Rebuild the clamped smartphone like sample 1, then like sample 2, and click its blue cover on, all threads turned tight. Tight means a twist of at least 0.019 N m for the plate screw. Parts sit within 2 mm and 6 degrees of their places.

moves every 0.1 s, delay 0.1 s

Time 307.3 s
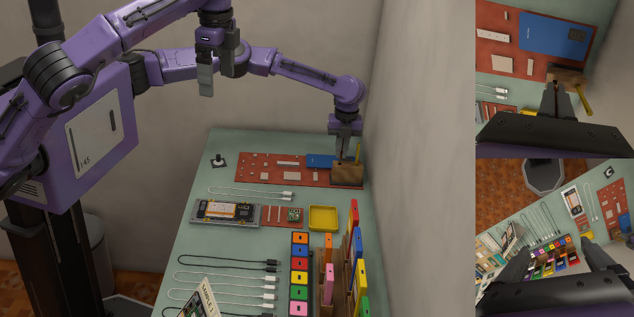C534 R490616494500600500539500592094e425590448 L578714571500600500600500490007e498642587

L500513500
L500506500
hold
hold
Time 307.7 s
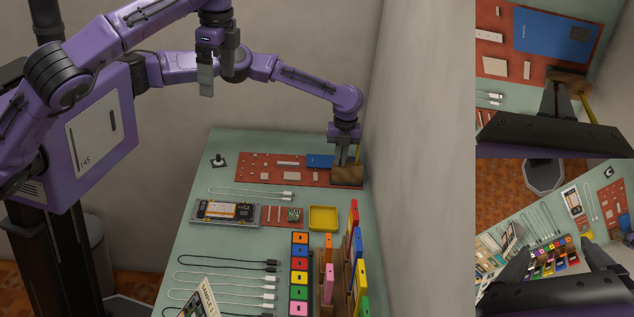C534 R490616494500600500539500592094e425590448 L578720571500600500600500490007e498644586

hold
L500500499500499500540
hold
hold
hold
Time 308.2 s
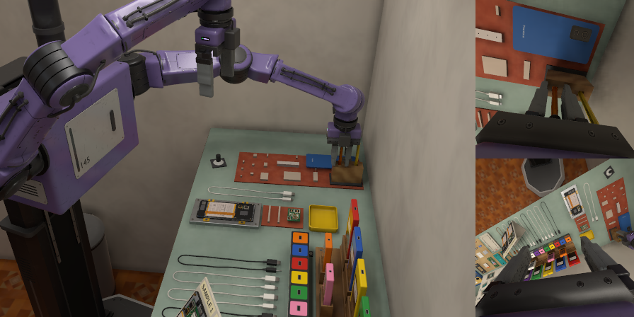C534 R490616494500600500539500592094e425590448 L578720571500600500600500491043e498645586

L500499501
L500499508
L501498516
L501498526500495500500
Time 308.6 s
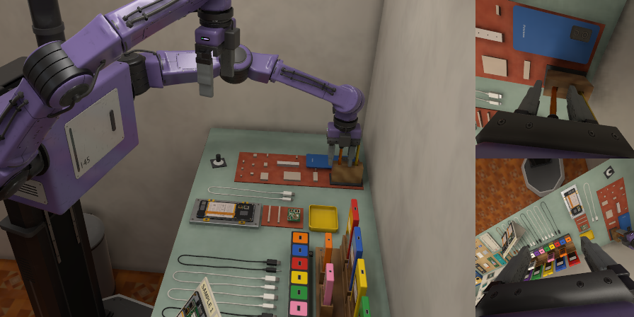C534 R490616494500600500539500592094e425590448 L579720571500600500600500491047e498645586

L501498533500489500500
L499498533500476500500
L498499529500464500500
L496499525500456500500
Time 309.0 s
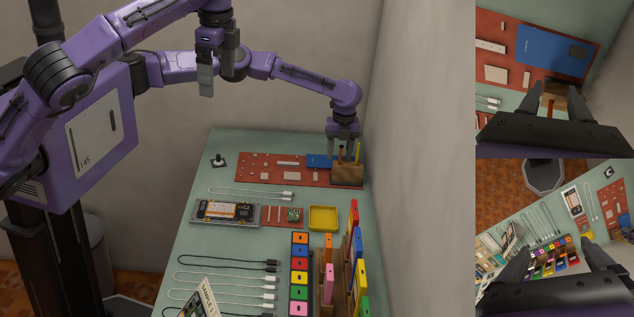C534 R490616494500600500539500592094e425590448 L579720580500600500600500501047e498645589

L495500522500452500500
L495502521500451500500
L495506520500451500500e498500510
L496511516500451501500e497505505
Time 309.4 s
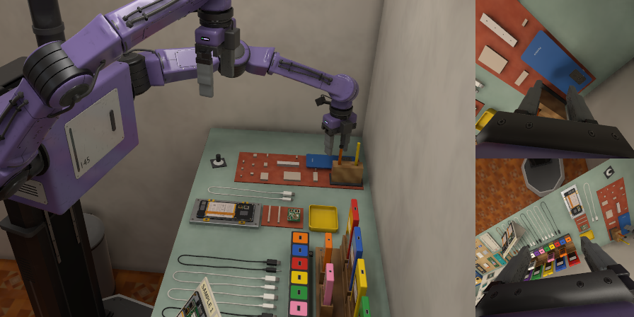C534 R490616494500600500539500592094e425590448 L578720588501600500587499548047e496643593

L497515512500451500500e499508504
L498519508500450500500
L498521504500452500500
L499520501500459500500
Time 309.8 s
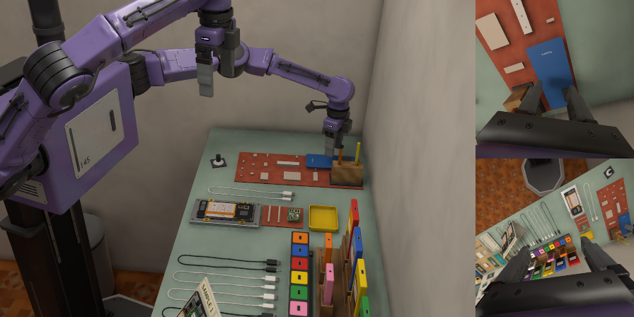C534 R490616494500600500539500592094e425590448 L577724592500600500550500587047e496645595

L500517500500468500500
L500512500500480500500
hold
hold
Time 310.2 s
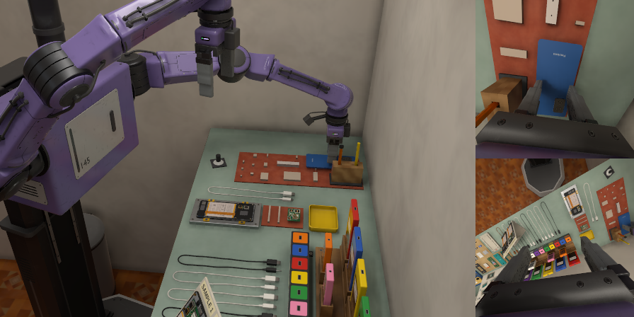C534 R490616494500600500539500592094e425590448 L576729592500600500515500599047e497648592

hold
hold
L499502500500500500535
L499504500
L499506500500501500500
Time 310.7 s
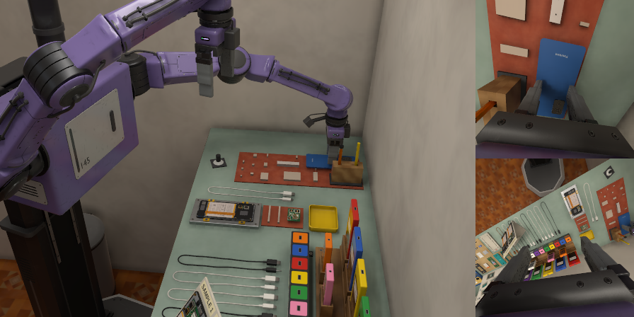C534 R490616494500600500539500592094e425590448 L576730592500600500510500600049e497648592

L500507500
L500507499
L500507499
L500505499
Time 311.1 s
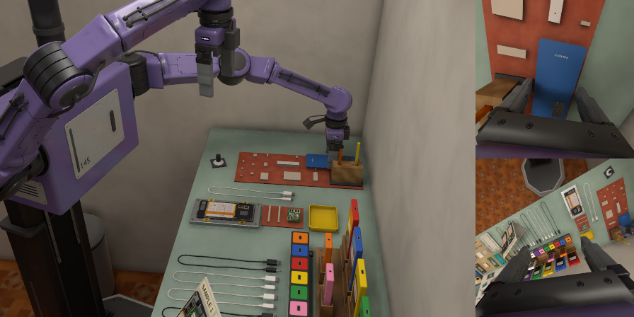C534 R490616494500600500539500592094e425590448 L576732593500600500510500599082e497650592

hold
hold
hold
L500500500500500500492
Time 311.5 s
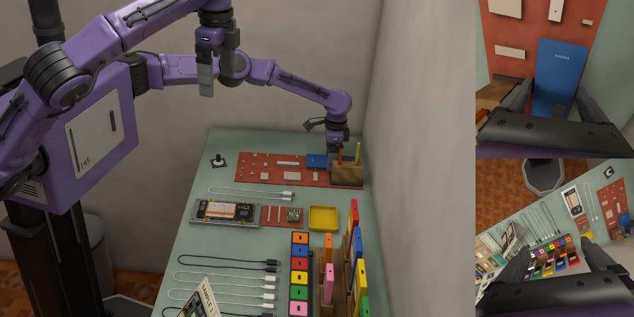C534 R490616494500600500539500592094e425590448 L576734592500600500510500599082e497651591

hold
L500500500500500500492
L500500500500500500492
L499498500
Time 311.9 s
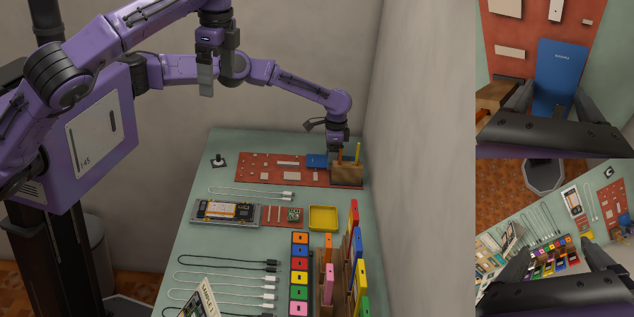C534 R490616494500600500539500592094e425590448 L576734592500600500510500599074e497651591

L499492500500500500492
L497484501
L484478502
L468477504
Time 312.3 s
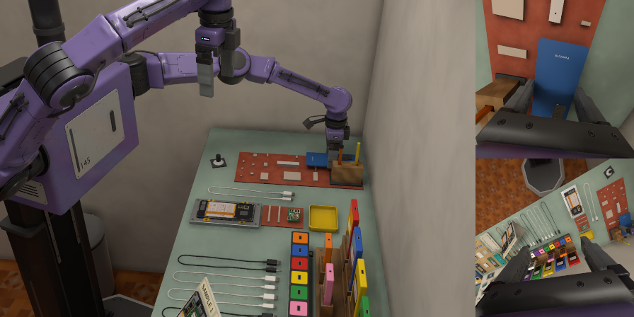C534 R490616494500600500539500592094e425590448 L576731592500600500510500599074e497649592

L449482504
L435489502e460467564
L429496493e456479560
L428499481e457491552
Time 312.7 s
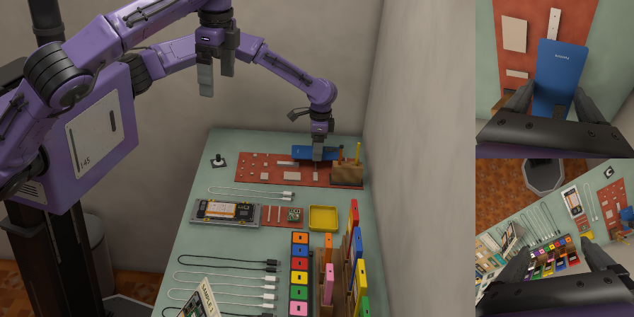C534 R490616494500600500539500592094e425590448 L561726594501600501510499599074e489635608

L434500467e466496537
L440500456e476499524
L445500449e487498512
L448500445e495494503
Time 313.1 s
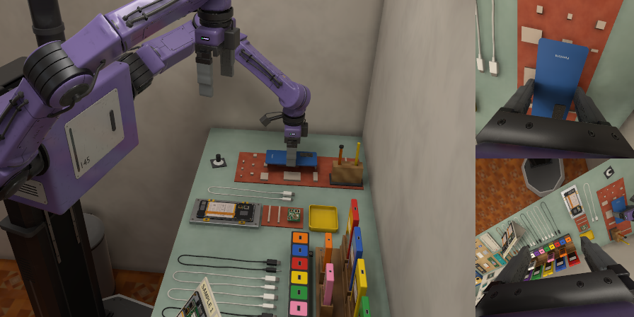C534 R490616494500600500539500592094e425590448 L541726584501600500510500599074e476633622

L449500444e501491497
L450500444e506488491
L450500444e511486485
L450500444e515483479
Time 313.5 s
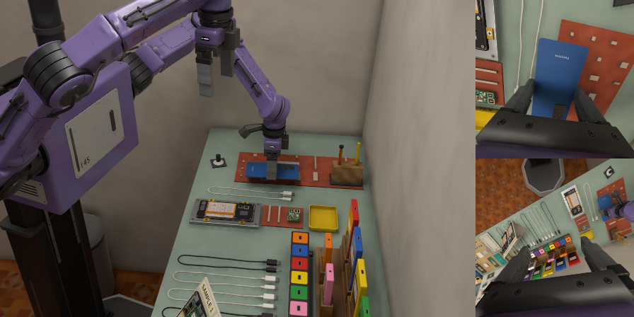C534 R490616494500600500539500592094e425590448 L525726567501600500510500599074e476630622

L450500444e519481471
L450500444500501501500e521481467
L450501444e523481460
L451501444e524483454
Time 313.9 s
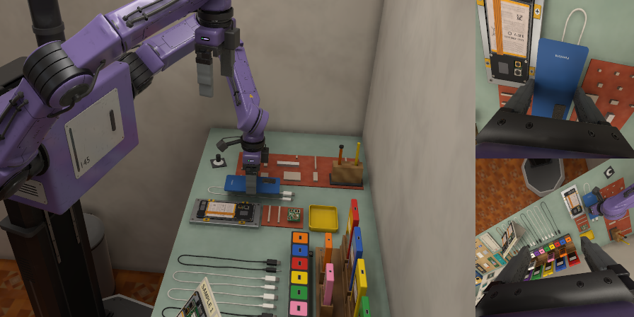C534 R490616494500600500539500592094e425589448 L509726549501600501511499599074e481625615

L454504448e523486452
L460507454e521491452
L471512467
L483516480
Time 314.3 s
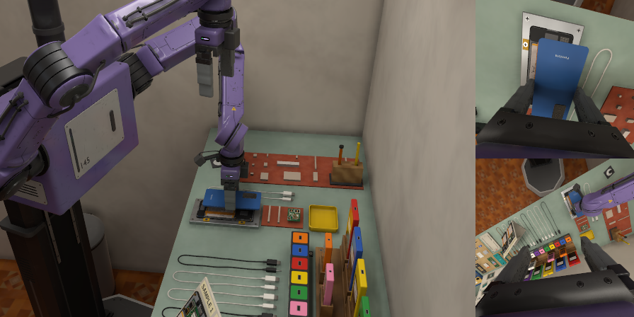C534 R490616494500600500539500592094e425590448 L495727533500600501511499599074e488619600

L493513491
L498508497
hold
hold
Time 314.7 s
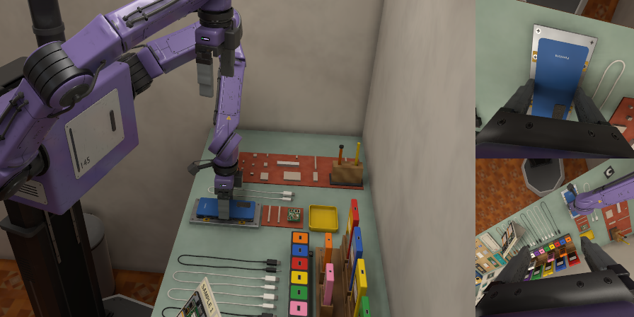C534 R490616494500600500539500592094e425590448 L492731530500600500511500599074e492620593

hold
hold
L500501500
L500502500
L500503500
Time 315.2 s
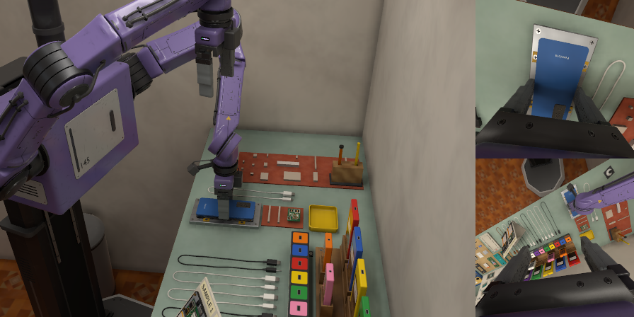C534 R490616494500600500539500592094e425590448 L492731530500600500511500599074e492620593

L500503500
L500503500
L500503500
L500503500
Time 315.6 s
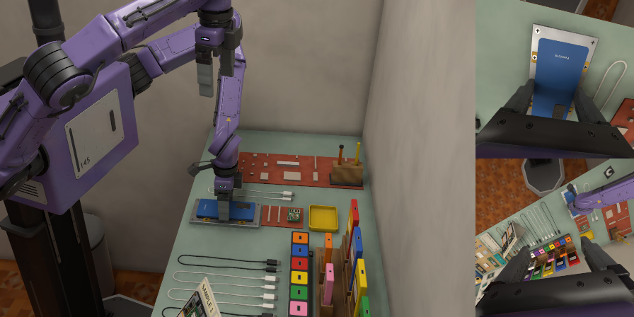C534 R490616494500600500539500592094e425590448 L492732530500600500511500599074e492621592

L500505500
L500506500500500500500
L500508500
L500509500
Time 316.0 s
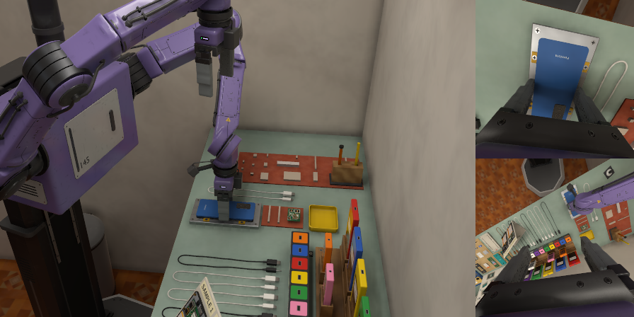C534 R490616494500600500539500592094e425590448 L492732530500600500511500599074e492621592

L500510500
L500510500
hold
L500507500
L500504500
